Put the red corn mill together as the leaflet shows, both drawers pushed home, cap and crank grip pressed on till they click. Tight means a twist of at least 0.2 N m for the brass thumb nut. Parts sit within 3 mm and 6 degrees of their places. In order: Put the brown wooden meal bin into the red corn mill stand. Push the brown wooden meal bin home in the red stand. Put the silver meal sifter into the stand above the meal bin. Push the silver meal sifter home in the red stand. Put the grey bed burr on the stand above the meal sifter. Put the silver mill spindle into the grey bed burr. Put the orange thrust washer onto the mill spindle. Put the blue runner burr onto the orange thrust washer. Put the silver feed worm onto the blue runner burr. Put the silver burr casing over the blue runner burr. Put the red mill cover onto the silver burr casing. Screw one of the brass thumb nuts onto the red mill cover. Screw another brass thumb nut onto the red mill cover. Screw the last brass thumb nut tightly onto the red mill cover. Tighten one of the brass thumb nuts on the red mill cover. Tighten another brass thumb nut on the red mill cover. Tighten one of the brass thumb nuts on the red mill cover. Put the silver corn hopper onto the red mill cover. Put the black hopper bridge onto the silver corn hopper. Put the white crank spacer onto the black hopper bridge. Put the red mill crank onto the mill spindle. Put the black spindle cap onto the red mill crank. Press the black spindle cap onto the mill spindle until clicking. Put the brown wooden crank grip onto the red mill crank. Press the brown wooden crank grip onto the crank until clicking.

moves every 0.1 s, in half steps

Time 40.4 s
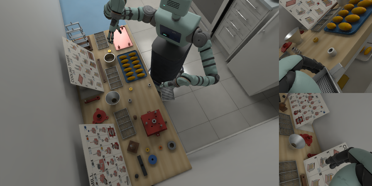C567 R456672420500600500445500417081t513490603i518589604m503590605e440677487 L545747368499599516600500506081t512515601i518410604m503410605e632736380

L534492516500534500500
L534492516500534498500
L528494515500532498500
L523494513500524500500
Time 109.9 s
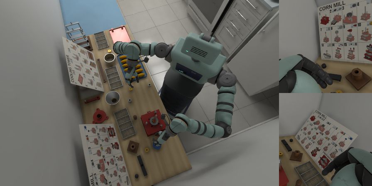C567 R487687344532589469433498426021t512516605i512563606m505536562e458698422 L517714270461591516539500592015t513474604i517448605m503444605e612705281

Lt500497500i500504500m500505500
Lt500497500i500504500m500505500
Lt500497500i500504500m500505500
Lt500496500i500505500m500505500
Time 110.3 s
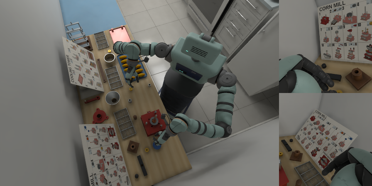C567 R487687344532589469433498426021t512516605i512563606m505536562e458698422 L517714270461591516539500592007t513471604i517453605m503450605e612705281

Li500505500m500505500
Lt499496500i500504500m500505500
L506504499500502500500t499506500i500492500m500494500
L513518495500506500500t500512500i501483501m500488500
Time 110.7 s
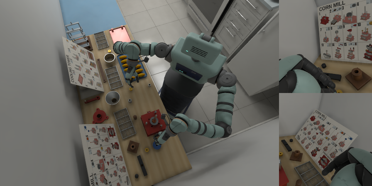C567 R487687344532589469433498426021t512516605i512563606m505536562e458698422 L517715270461591516539500592000t513468604i517456606m503454605e612706281

L519536490500510500500t500518500i500482500m500486500
L526552483500516500500t500519500i500480499m500486500
L530562479500520502500t500519500i500482499m500484500
L533572477500522502500t500519500i500481500m500482501
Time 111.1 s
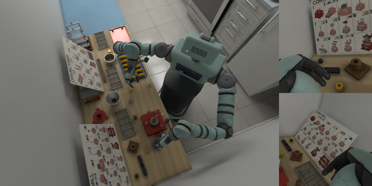C567 R487687344532589469433498426021t512516605i512563606m505536562e458698422 L522726267463591521550500587043t513489605i518432605m503436605e620715280

L533570477500520500500t500514500i500486500m500482500
L528562481500518500500
L524550487500514500500m500494499
L519536490500510500500
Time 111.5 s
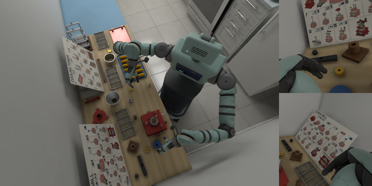C567 R487687344532589469433498426021t512516605i512563606m505536562e458698422 L528741262466591526561500579072t512503605i518418606m503419605e628724282

L513522493500506500500
hold
hold
hold
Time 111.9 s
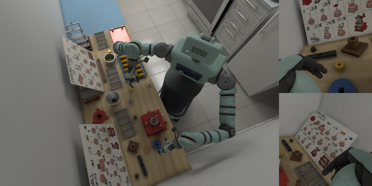C567 R487687344532589469433498426021t512516605i512563606m505536562e458698422 L530744261467591527563500577072t512503605i518418605m503418605e629726282

L490514499500492500500
L481532494500482500500
L478540496500482500500
L480542502500488500500
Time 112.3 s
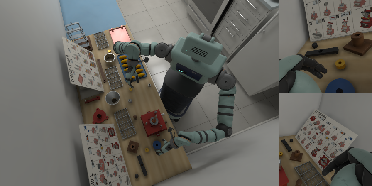C567 R487687344532589469433498426021t512516605i512563606m505536562e458698422 L526750260465591524556500583072t512503605i518418605m503418605e626729283

L485538508500494500500
L489530509
L495514506
hold
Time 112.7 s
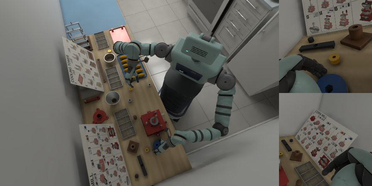C567 R487687344532589469433498426021t512516605i512563606m505536562e458698422 L523757261464591523553500585072t512503605i518418605m503418605e623732285

L502498502
hold
Lt500498500i500502500m500503500
Lt500496500i500504500m500505500
Lt500496500i500504500
Lt500496500i500504500m500505500
Lt500496500i500504500m500505500
Lt500496500i500504500m500505500
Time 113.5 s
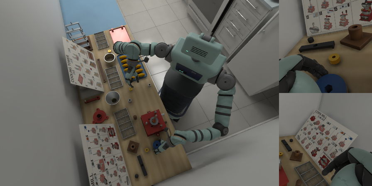C567 R487687344532589469433498426021t512516605i512563606m505536562e458698422 L523757261464591523553500585059t513496605i518425605m503425605e623732285

Lt500496500i500504500m500505500
Lt500496500i500504500m500505500
Lt500496500i500504500m500505500
Lt500496500i500499500m500500501
Lt500493500i500504500m500502500
Lt501484499i500510500m500505500
Lt501477497i500516499m500509499
hold
Lt502477496i499516498m500510498
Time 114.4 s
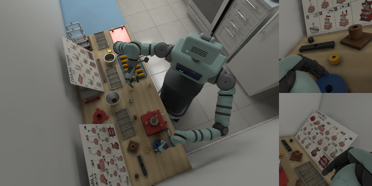C567 R487687344532589469433498426021t512516605i512563606m505536562e458698422 L523757261464591522553500585051t512492605i518429606m504428605e623732285

hold
L502496502
L502490502i500516498m500509499
L502482502
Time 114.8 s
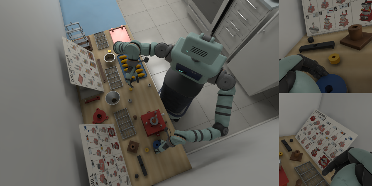C567 R487687344532589469433498426021t512516605i512563606m505536562e458698422 L523757262464591523553500585051t513492605i517429605m503428605e623732285

L502464504500502500500
L501444510500504500500
L500424520500506500500
L498410532500510500500
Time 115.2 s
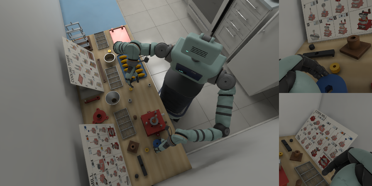C567 R487687344532589469433498426021t512516605i512563606m505536562e458698422 L522746264465591524556500583051t513492605i518429605m503428605e623727283

L496404536500512500500
L496402536500514500500
L496400536500514500500
L496400536502512500500
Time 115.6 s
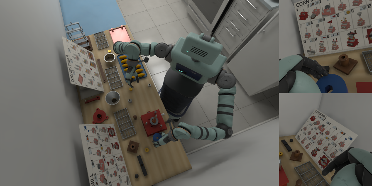C567 R487687344532589469433498426021t512516605i512563606m505536562e458698422 L521726272468591527564500577051t513492605i518430605m503428605e619715280

L496402536502512500500
L496402536500514500500
L498400536500514500500
L498402536500512502500
